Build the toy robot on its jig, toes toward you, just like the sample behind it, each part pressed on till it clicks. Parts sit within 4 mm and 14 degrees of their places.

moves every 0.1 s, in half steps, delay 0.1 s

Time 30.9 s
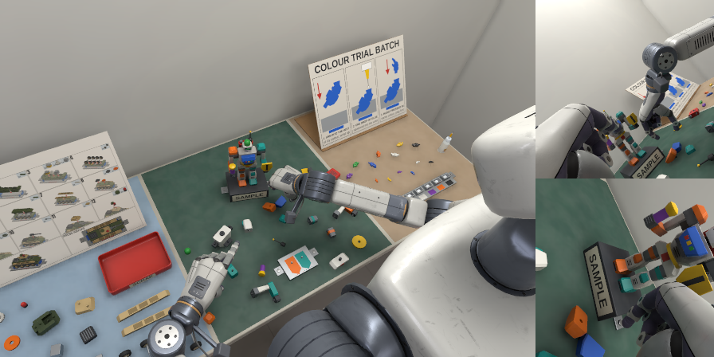C552 R521726411511594531419490557032t515514624i515580626m506543574r491540566l479539560e618690368 L486705340529571564471570435072t515512623i515394624m506456574r490460566l479461560e496681222

R499522502
R502510501
hold
hold
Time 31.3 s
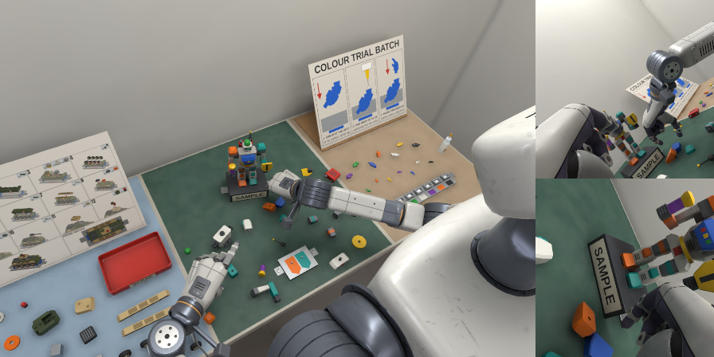C552 R521730412511594534419489558031t515515624i515579626m506543574r491540566l479539560e617691366 L486704340529571564471570435072t515512623i515394624m506456574r490460566l479461560e496681222

hold
R499520502500502500500t500505500i500494499
R501536503
R502538501503502499500i500494500
R500530500t500504500i500496500
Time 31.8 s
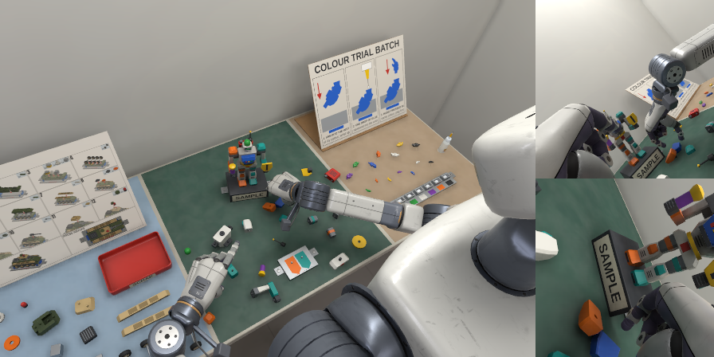C552 R521734412512593533420489559026t515518624i515574625m506543574r491540566l479539560e617692365 L486704340529571564471570435072t515512623i515394624m506456574r490460566l479461560e496681222

R501518498500500500500t500504500i500496500
R500512500i500495500
R501512503t502504500
Rt503505500i500496500
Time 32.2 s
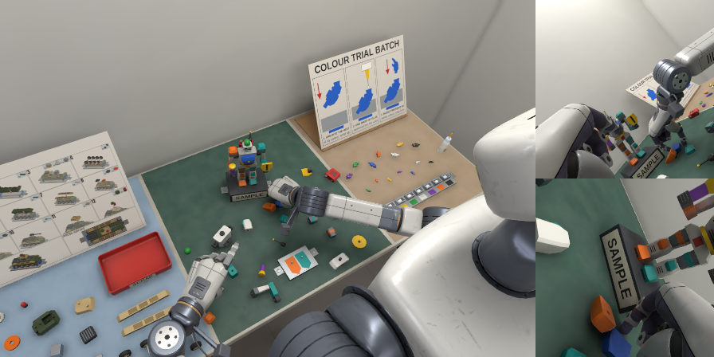C552 R521737411512593534420489559021t512521624i515570625m506543574r491540566l479539560e616692364 L486704340529571565471571436072t515512623i515394624m506456574r490460566l479461560e496681222

Rt503505500i500495500
Ri500495500
Rt503506500i500495500
Ri500495500
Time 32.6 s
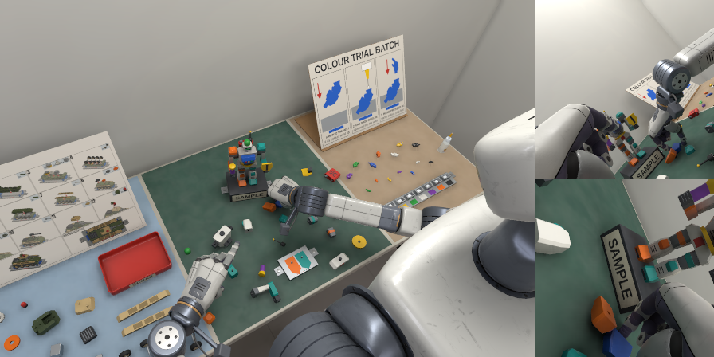C552 R521737411513593534420489559018t512521624i515564626m506543574r491540566l479539560e616692364 L486704340529571565471571436072t515512623i515394624m506456574r490460566l479461560e496681222

Rt503501500i501495500
Rt503501500i501495500
Ri501494500
Ri500496500
